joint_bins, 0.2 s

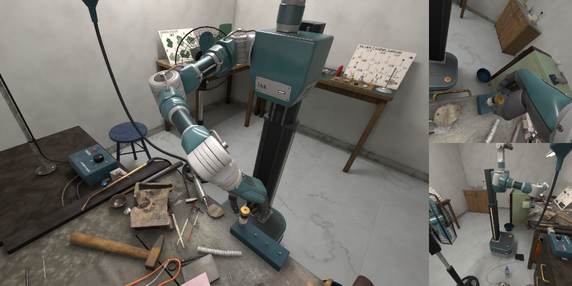R joints 74 6 -88 77 -69 75 100, 422 167 900, 1 3 -100, -81 59 2, 31, tips 15 24 124, 21 70 125, 4 70 126, -13 70 122, -28 72 109. Torso joints 711. Base. Camera 765 335 1371, -62 -53 -58, -68 74 5

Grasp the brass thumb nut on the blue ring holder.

133 99 122 91 132 178 53 83 128 128 128 128 128 128 128 128 128 128 128 128 128 128 128 128 128 128 128
